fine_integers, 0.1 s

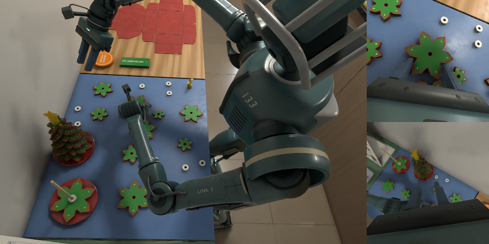R 585 -122 305, 42 40 -81, 70 -71 1, 33. L 459 -146 29, 8 -57 -82, -99 -13 0, 73. Base. Camera 308 422 829, -5 -55 -84, -100 -1 6
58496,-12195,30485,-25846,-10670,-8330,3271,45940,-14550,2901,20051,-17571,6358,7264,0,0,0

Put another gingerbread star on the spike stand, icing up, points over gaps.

58478,-12181,30509,-25847,-10672,-8335,3271,46243,-13310,6901,20827,-16853,6604,6288,-23,-7,0
